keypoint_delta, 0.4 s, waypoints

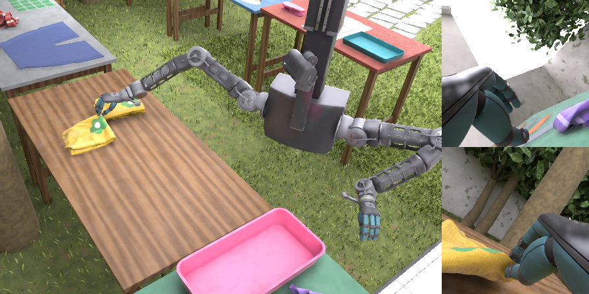R -522 1245 1738, -56 80 -22, -75 -60 -29, 2, tips 16 35 125, 21 53 126, 7 52 127, -12 47 122. L 587 1178 968, -15 56 -81, 10 83 55, 36, tips 15 -21 125, 21 -72 125, 4 -72 125, -12 -72 122. Base. Camera 1335, 4 63 77, 100 -6 0

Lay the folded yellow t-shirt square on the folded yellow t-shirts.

R548484656488490493496494496t505544475i497471485m498485492r500500500 L500500500500503503500496498t500500500i500500500m500500500r500501500 B500500500
